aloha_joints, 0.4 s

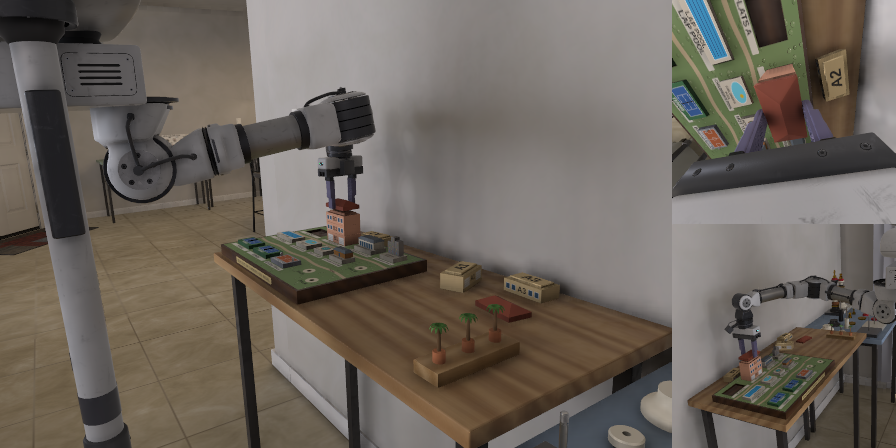R joints 17 99 -91 84 100 -90 -23, 761 246 952, -1 0 -100, 100 -1 -1, 49. Torso joints 631. Base. Camera 97 -851 1178, 49 84 -21, 86 -51 -5
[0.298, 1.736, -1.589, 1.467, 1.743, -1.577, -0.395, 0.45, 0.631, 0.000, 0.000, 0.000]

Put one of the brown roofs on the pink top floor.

[0.299, 1.719, -1.599, 1.472, 1.726, -1.565, -0.393, 0.36, 0.631, 0.000, 0.000, 0.000]
